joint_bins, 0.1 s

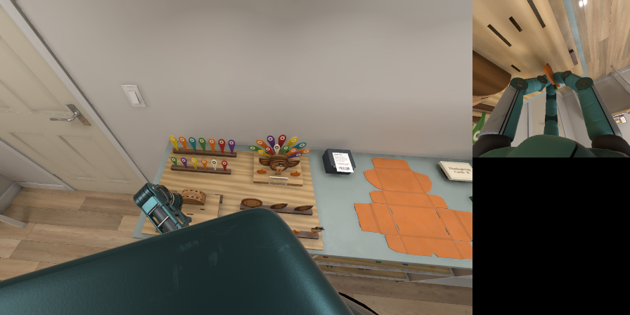R joints -119 25 75 -24 -99 -71, -143 419 74, -33 10 -94, -94 -17 31, 0, tips 0 -6 151, 10 6 152, -5 3 151. Torso joints 813. Base. Head 73 54. Camera 51 70 849, 17 57 -80, 96 -29 0

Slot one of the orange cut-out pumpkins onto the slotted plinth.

129 128 125 129 130 129 73 128 128 128 128 128 128 128 128 128 128 128 128 128 128 128
